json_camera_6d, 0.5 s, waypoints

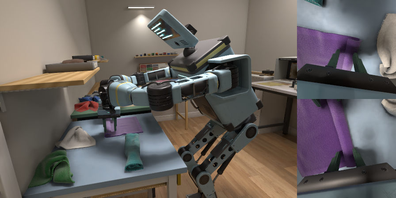R -246 123 1062, 2 100 3, -98 3 -19, 39. L -204 159 922, -2 94 34, -98 5 -19, 41. Base. Camera 1162, -5 -97 -25
{"right": {"position": [-0.246, 0.123, 1.062], "rotation": [0.187, 0.020, -0.982, -0.982, 0.027, -0.187], "gripper": 0.039}, "left": {"position": [-0.204, 0.159, 0.922], "rotation": [0.192, 0.338, -0.922, -0.981, 0.051, -0.186], "gripper": 0.041}, "base": [0.000, 0.000, 0.000]}

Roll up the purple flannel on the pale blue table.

{"right": {"position": [-0.264, 0.117, 1.058], "rotation": [0.167, 0.021, -0.986, -0.976, 0.143, -0.162], "gripper": 0.025}, "left": {"position": [-0.225, 0.155, 0.917], "rotation": [0.198, 0.338, -0.920, -0.977, 0.145, -0.157], "gripper": 0.022}, "base": [0.000, 0.000, 0.000]}
